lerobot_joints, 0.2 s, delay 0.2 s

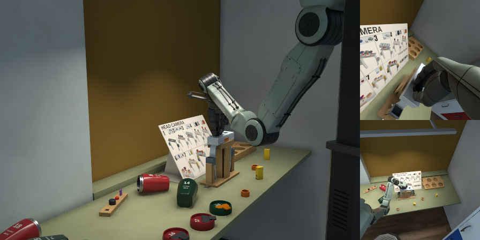R joints -7 27 97 -34 -103 50, 684 -28 1023, 0 0 -100, 54 -84 0, 22, tips 19 34 149, 31 75 150, 8 76 149, -13 52 67. Torso joints 720. Base. Camera -663 826 1327, 89 -44 -16, -44 -90 -1
{"j1.pos": -7.1, "j2.pos": 27.4, "j3.pos": 97.0, "j4.pos": -33.8, "j5.pos": -103.5, "j6.pos": 49.8, "grip.pos": 19, "thumb_x.pos": 19.4, "thumb_y.pos": 34.0, "thumb_z.pos": 148.6, "index_x.pos": 31.4, "index_y.pos": 75.3, "index_z.pos": 150.0, "middle_x.pos": 8.3, "middle_y.pos": 75.5, "middle_z.pos": 149.4, "ring_x.pos": -13.3, "ring_y.pos": 52.2, "ring_z.pos": 67.0, "t1.pos": 719.8, "forward.pos": 0.0, "left.pos": 0.0, "turn_left.pos": 0.0}

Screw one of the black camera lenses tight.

{"j1.pos": 0.9, "j2.pos": 22.2, "j3.pos": 106.0, "j4.pos": -10.6, "j5.pos": -92.4, "j6.pos": 13.4, "grip.pos": 24, "thumb_x.pos": 19.3, "thumb_y.pos": 31.2, "thumb_z.pos": 148.6, "index_x.pos": 31.5, "index_y.pos": 79.7, "index_z.pos": 150.1, "middle_x.pos": 8.3, "middle_y.pos": 79.6, "middle_z.pos": 149.3, "ring_x.pos": -13.3, "ring_y.pos": 50.2, "ring_z.pos": 70.1, "t1.pos": 719.8, "forward.pos": 0.1, "left.pos": 0.0, "turn_left.pos": 0.0}
